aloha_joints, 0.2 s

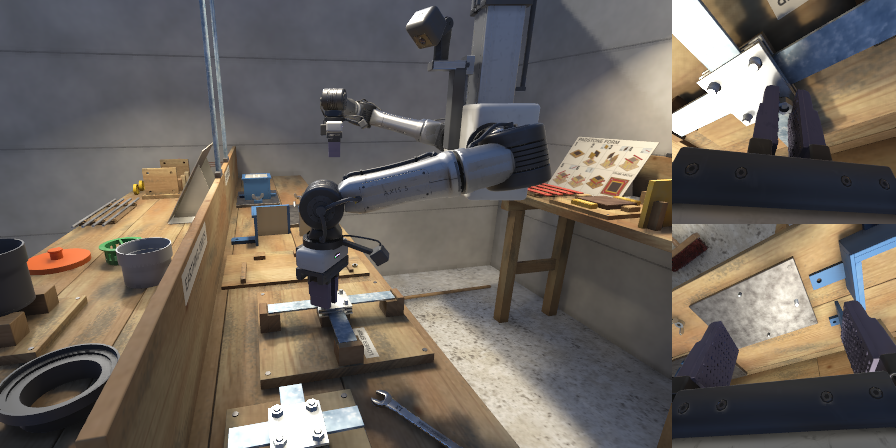R joints 104 29 -86 103 105 -97 75, 483 -84 263, 0 0 -100, 0 100 0, 94. L joints 105 73 -120 76 98 -76 -27, 492 612 76, 0 0 -100, 46 89 0, 13. Torso joints 243. Base. Camera 462 1196 394, 1 -96 -29, -100 -1 0
[1.841, 1.275, -2.095, 1.324, 1.715, -1.333, -0.466, 0.13, 1.818, 0.503, -1.506, 1.793, 1.824, -1.701, 1.314, 1.00, 0.243, 0.000, 0.000, 0.000]

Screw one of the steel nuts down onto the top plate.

[1.824, 1.279, -2.073, 1.326, 1.708, -1.337, -0.919, 0.09, 1.818, 0.503, -1.506, 1.793, 1.825, -1.701, 1.314, 1.00, 0.242, 0.000, 0.000, 0.000]
